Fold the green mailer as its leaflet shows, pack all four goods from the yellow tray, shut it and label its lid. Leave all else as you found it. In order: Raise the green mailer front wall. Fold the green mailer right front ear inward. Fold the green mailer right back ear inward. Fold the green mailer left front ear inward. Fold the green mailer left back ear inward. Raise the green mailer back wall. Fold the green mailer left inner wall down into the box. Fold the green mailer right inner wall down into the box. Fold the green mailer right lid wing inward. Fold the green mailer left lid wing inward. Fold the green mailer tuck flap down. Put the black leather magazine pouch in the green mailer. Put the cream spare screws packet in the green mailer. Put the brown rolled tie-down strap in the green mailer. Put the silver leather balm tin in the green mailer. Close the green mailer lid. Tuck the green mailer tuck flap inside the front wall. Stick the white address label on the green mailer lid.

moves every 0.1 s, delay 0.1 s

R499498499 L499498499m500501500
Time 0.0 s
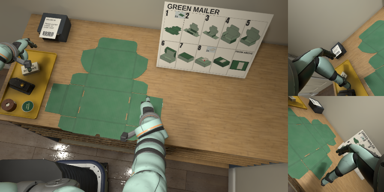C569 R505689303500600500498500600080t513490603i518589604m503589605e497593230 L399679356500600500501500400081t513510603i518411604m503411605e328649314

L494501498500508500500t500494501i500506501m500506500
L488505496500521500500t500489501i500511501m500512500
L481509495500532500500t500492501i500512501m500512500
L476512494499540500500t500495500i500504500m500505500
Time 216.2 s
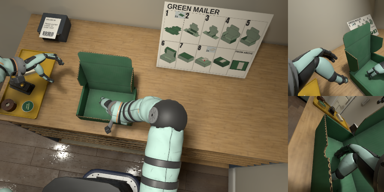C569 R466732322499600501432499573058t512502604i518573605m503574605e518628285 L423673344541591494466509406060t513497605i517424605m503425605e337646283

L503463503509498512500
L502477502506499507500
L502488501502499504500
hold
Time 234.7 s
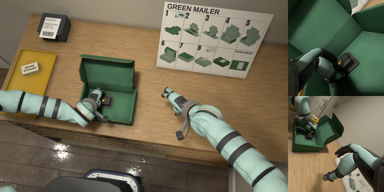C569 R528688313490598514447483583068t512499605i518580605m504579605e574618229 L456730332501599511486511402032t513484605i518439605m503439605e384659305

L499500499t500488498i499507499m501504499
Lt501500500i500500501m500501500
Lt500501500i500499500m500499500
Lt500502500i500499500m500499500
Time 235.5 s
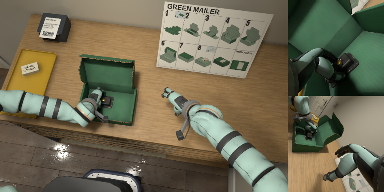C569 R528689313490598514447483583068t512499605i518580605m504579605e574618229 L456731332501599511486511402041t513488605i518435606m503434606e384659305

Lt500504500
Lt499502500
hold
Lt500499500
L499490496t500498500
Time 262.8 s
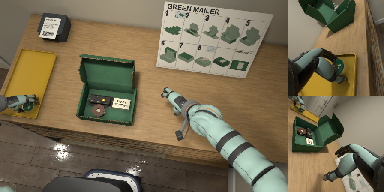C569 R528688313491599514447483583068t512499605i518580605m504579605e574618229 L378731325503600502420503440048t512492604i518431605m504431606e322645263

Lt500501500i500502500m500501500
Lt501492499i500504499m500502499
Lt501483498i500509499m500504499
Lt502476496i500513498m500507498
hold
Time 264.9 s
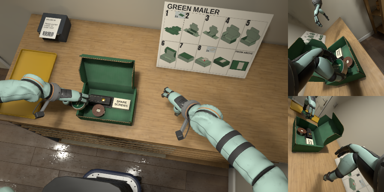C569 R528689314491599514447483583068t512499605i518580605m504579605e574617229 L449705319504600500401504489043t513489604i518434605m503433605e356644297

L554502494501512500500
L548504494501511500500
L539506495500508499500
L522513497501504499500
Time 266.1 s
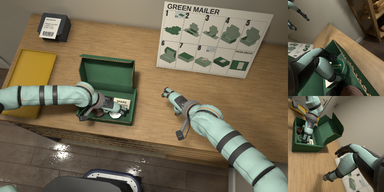C569 R528688313490598514447483583068t512499605i518580605m504579605e574618229 L474729316503600500400503507042t511489604i518434605m503434605e382663303

L499505499
hold
L499502500
hold
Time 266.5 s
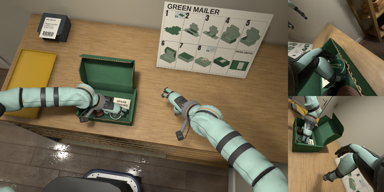C569 R528688313490598514447483583068t512499605i518580605m504579605e574618229 L474730316504600500400504507041t511488604i518436605m503433605e382664303

hold
L499499499t502478496
hold
hold
hold
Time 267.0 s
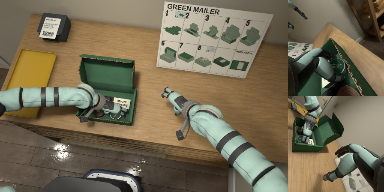C569 R528688313490598514447483583068t512499605i518580605m504579605e574618229 L474730316504600500400504507041t512488604i518436605m503433605e382664303

L499498499
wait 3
Rt500496500i500504500m500504500 Lt502484498i499508498m501506499
Rt500491499i500507500m500509500 L499499499t501495500i500502500m500502500
Rt500491499i500508499m500509500 Lt500501500i500499500m500499500
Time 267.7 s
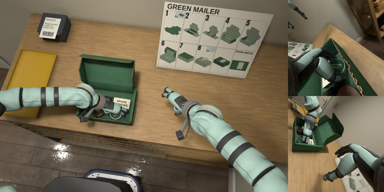C569 R528688313490598514447483583072t512497605i518582605m504582605e574618229 L474730316504600500400504507042t512489604i518435605m503433605e382664303

Ri500505499m500506500 Lt500501500i500499500m500499500
Lt500501500i500498500m500498500
Lt500502500i500498500m500498500
Lt500506500i500493500m500494500
Li500493500m500494500
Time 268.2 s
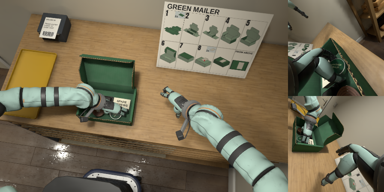C569 R528689313490598514447483583080t512490603i518589604m503589605e574618229 L474730316503600500400503507050t512493604i518431605m503429605e382664303

Lt501503500m500496500
Lm500499500
hold
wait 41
R497496500500501500500 L499495499
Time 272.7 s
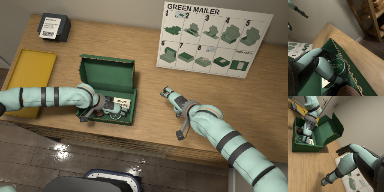C569 R528688313490598514447483583080t512490603i518589604m503589605e574618229 L474730316503600500400503507057t513496604i518426605m503426605e382664303

R491489507499504499500e495494510 L499482499
R483482514498508498500e491491518 L498467499
R477477519497511498500e488490523 L496454500
R475473523497513499500e484488527 L490451500500499500500
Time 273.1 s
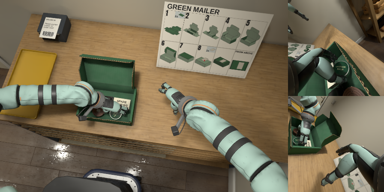C569 R523683318493599513454486588080t512490603i518589604m503589605e570614235 L474720316504600500400504507057t513496604i518426605m503426605e380656304

R474472524498514499500e478481528 L474461503500497498500
R473472523498514499500 L458473506500495497500
R471475523497514499500 L448482506499494497500
R469479523497513498500 L446486507499493497500
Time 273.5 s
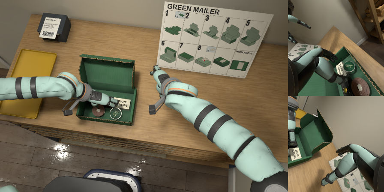C569 R511671330497600508476492597080t512490603i518589604m503589605e559605248 L457705319507600501400507500057t513496604i518426605m503426605e362648300

R466485522498512499500 L447487510500492496500
R464491520498512500500 L449485514500491495500
R463496519498512500500 L452482519500489495500
R462498518498511500500 L455480523501488495500e471491476
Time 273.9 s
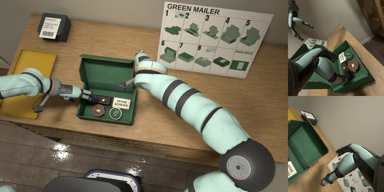C569 R495667340499600504495496600080t512490603i518589604m503589605e542599260 L435698326514599503402515485057t513496604i518426605m503426605e343646289

R461499518498510500500 L456479524502487494500e473491475
R463499517499510500500e453500522 L457480523502487494500e478494477
R468500515499509500500 L463482521501489495500
R475499512499507500500 L471485516501491496500
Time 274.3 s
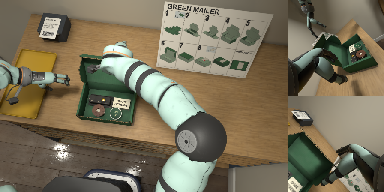C569 R480667348500600501509499600080t512490603i518589604m503589605e522599270 L418690336522597508408523469057t513496604i518426605m503426605e332642278

R487500506500504500500 L485492508500495498500
L497496502500498499500
hold
hold
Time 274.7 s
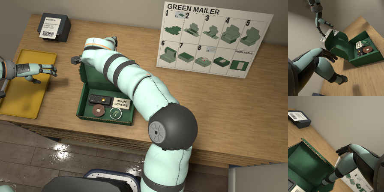C569 R475667351500600500514500599080t512490603i518589604m503589605e518600272 L412688340524596510411526463057t513496604i518426605m503426605e331642276

R501498498
hold
R501498498
hold
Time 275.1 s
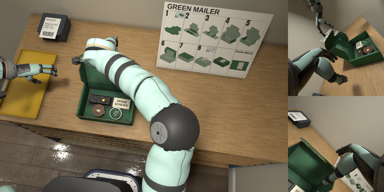C569 R475667350500600500514500599080t512490603i518589604m503589605e518600272 L412688339524596510411526463057t513496604i518426605m503426605e330642276

R502498498
hold
hold
R501500498
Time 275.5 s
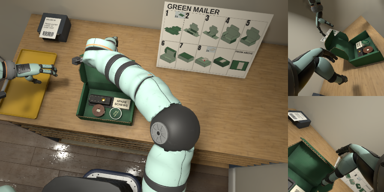C569 R476667350500600500514500599080t512490603i518589604m503589605e518600272 L413688339524596510411526463057t513496604i518426605m503426605e331642276

R501510499 Lt500506500i500494500m500494500
R501521499 Lt500511500i500488500m500489500
R501530499 Lt500514499m500486500
R502534499 Li500491499
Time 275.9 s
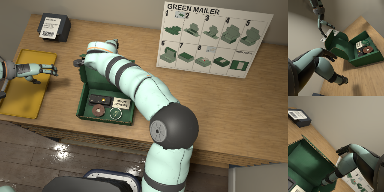C569 R475674350500600500514500599080t512490603i518589604m503589605e517603274 L412688339524596510411526463074t513504605i518417606m503418605e331642276

R502531499
R501524496e494510507
R500510489e496499500
R498496481e500490494
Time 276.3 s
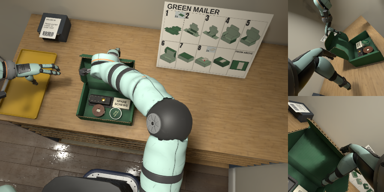C569 R476687350500600500514500599080t512490603i518589604m503589605e516606276 L413688340524596510411526463081t513510603i518413605m503411605e330642276

R498490474e502485490
R498491470e502485489
R497494468499500500500e500485489
R497497468 L503499500500501500500
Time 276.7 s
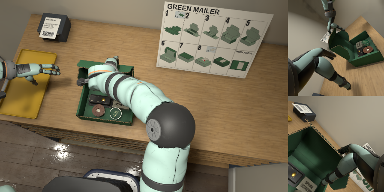C569 R474684338500600501514499599080t512490603i518590604m503589605e516598271 L413688339524596510411526463081t513511603i518413605m503411605e330642276

R497503468501500500500 L514501507500504500500
R497509469504500500500 L526504516501508499500
R497514472506500499500 L535506523501511498500
R498518474506500499500e495506506 L540508525501512498500
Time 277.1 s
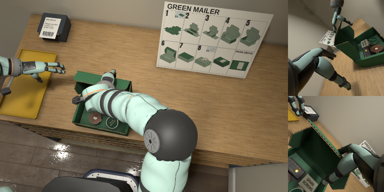C569 R472687324501600507514493599080t512490603i518590604m503589605e514594268 L422690346527596507408528474081t513511603i518413605m503411605e339648286

R499521476507500499500e503516513 L543510524501513498500
R499525477507500499500i500496501e506527520 L545513520501512498500
R500529481505500499500i500492503e504531522 L545519512500511498500
R502529487503500499500i500488505e503531521 L545525506499511498500
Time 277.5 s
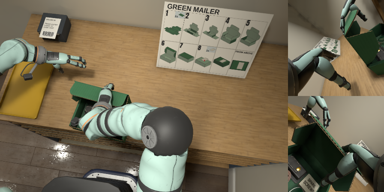C569 R470694314503598520513479597080t513488603i518596601m503589605e514601273 L441696353531595501405531492081t513511603i518413605m503411605e360659298

R503520494t500502501i499488505 L544528503498510499500e549527511
Ri499488504 L542527500498509499500e551529506
Rt500503501i499489504 L535522497498508499500e548522503
Rt500503501i499490503 L526516496499506499500e541515501
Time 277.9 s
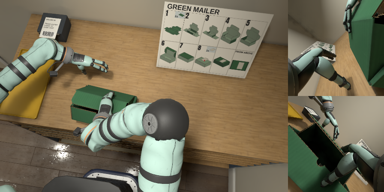C569 R471699314503598522513478597080t513488603i518591603m503591605e514606276 L458708355533594493406533504081t513511603i518413605m503411605e382670302

Rt500503501i499490503 L516509497500503499500e528509499
L508504498500501500500e515503499
Rt500503501i499490503m500498500
L501500499
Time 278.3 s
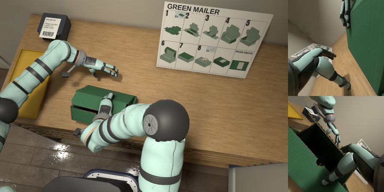C569 R470699313503598522513478597080t513489603i518590604m503590605e515606276 L464712354533594490406534508081t513511603i518413605m503411605e389672302

Ri500489503
Rt499503500
hold
Rt499502500
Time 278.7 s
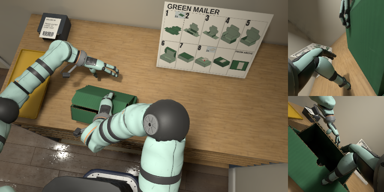C569 R470699313503598522513478597080t513491603i518589604m503590605e515606276 L464712354533594490406534508081t513511603i518413605m503411605e389672302

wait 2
Rt500502500i500489502
hold
Ri499488503
Rt500502501i499487504m500498501
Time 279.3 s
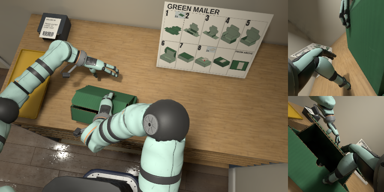C569 R470699313503598522513478597080t513493603i518589604m503590605e515606276 L464712354533594490406534508081t513511603i518413605m503411605e389672302

Rt500503501i499485504
hold
Rt500502500
hold
Ri500486503
Rm500500499
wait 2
Rm500501500
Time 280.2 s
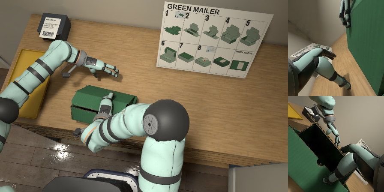C569 R470699313503597522513478597080t513495603i518588605m503590605e514606276 L464712354533594490406534508081t513511603i518413605m503411605e389672302

hold
hold
hold
Rt499501500
hold
hold
hold
hold
hold
hold
hold
hold
hold
hold
hold
hold
hold
hold
hold
hold
hold
hold
Rt500501500
hold
hold
hold
hold
Ri500486503
hold
hold
hold
hold
hold
hold
hold
Rt500500501
hold
hold
hold
hold
Rt500501500
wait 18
R501500498e505503501 L484494499501500500500
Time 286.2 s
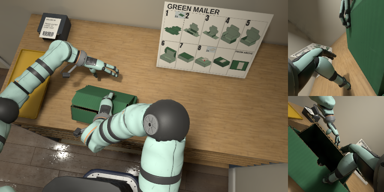C569 R471699313503597522513478597080t513493603i518588605m503590605e515606276 L463712354533594490406534508081t513511603i518413605m503411605e389672302

R501498497e510506502 L467490500502499501500
R500496496e510505501 L456488500503499501500
R500496495e507502500 L450486499503498501500
R500496494e505502500 L448487494503498501500
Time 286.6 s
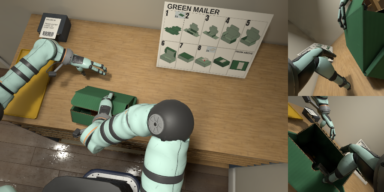C569 R470697312503598522513478597080t513493603i518587605m503590605e517606276 L445708354532595495406532507081t513511603i518413605m503411605e371671299

R500496494 L449489488503498501500
R500497494 L452494478503496501500
R500497494 L456498468503496500500
R500497494 L460500462503496500500
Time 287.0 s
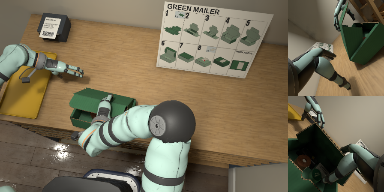C569 R470695309503598522513478597080t513493603i518587605m503590605e517605275 L422705344531595504405531503081t513511603i518413605m503411605e347671288

R500498494 L464502459503496500500e453493461
R500499495 L469504455503497500500
R501499496 L474506452503498500500
R501500497 L484509449503499500500
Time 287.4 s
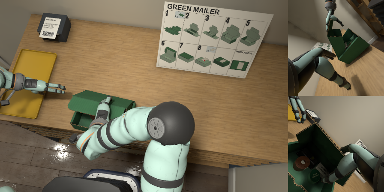C569 R469694307503598522513478597080t513493603i518586605m503590605e517604275 L408708324530595512405530500081t513511603i518413605m503411605e327666270

R501500498i500488502 L494511448503501500500
R501500498 L500510453503502499500
L503509462502502499500
L503505478
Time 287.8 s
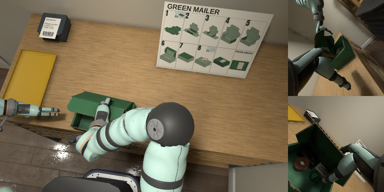C569 R469694306503598522513478597080t513494603i518586605m503590605e516603275 L408712307531594515405531503081t513511603i518413605m503411605e319663256

L501501492500501500500
Le500497501
hold
hold
